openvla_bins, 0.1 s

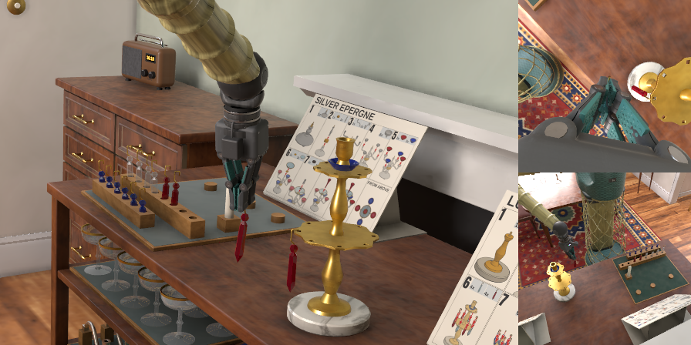R -30 45 1541, 0 91 42, 91 18 -38, 2. Base. Camera 657, 7 -96 -26

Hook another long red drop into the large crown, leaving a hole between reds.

136 134 112 128 121 126 0 128 128 128
